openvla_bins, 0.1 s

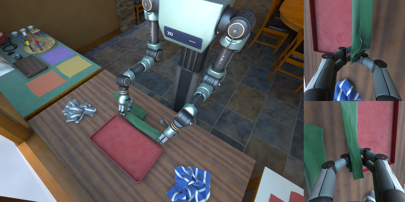R -175 90 1018, 1 91 41, -58 34 -74, 0, tips 0 -8 144, 12 10 145, -12 9 145. L 58 235 903, -44 64 63, 57 -34 75, 0, tips 0 7 144, 12 -9 146, -12 -8 146. Base. Camera 1724, 0 -62 -78

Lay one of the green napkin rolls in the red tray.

128 128 128 128 128 128 1 128 128 128 128 128 128 128 128 128 128 128 128 128 128 128 1 128 128 128 128 128 128 128 128 128 129 126 128
